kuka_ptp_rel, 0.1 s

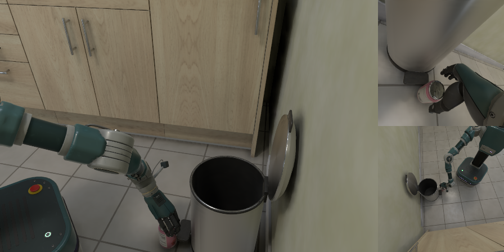R joints 60 18 -126 62 -130 68 -27, 495 -196 133, 1 0 -100, 25 -97 0, 90, tips 15 -4 124, 21 100 126, 4 101 125, -12 99 122, -28 100 105. Torso joints 261. Camera 214 -815 1045, 43 69 -58, 84 -54 -1

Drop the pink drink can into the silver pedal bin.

PTP_REL {A1 -2.31, A2 -2.00, A3 0.29, A4 -5.29, A5 0.64, A6 -2.01, A7 -1.82}
GRIP(77.5)
SET_thumb({thumb_x -0.1, thumb_y -6.4, thumb_z -1.9})
SET_index({index_x 0.0, index_y 1.2, index_z -1.7})
SET_middle({middle_x 0.0, middle_y -2.3, middle_z -0.6})
SET_ring({ring_x 0.0, ring_y 1.2, ring_z -0.2})
SET_little({little_x 0.0, little_y 1.7, little_z -1.3})
